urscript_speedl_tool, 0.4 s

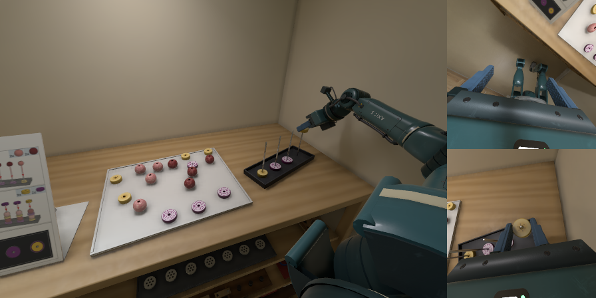R 322 308 682, -33 71 63, 88 -1 48, 36. L -363 128 53, 0 100 0, 75 0 66, 110. Base. Head -41 31. Camera 452, 0 51 86, 100 0 0

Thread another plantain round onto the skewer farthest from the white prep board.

speedl(in_tool([-0.108, -0.002, 0.104, 0.00, 0.00, 0.00]), a=5) # right
rq_move(188) # right
speedl(in_tool([0.000, 0.000, 0.000, 0.00, 0.00, 0.00]), a=5) # left
rq_move(0) # left
set_base([0.000, 0.000, 0.000])
set_head([0.00, 0.00])
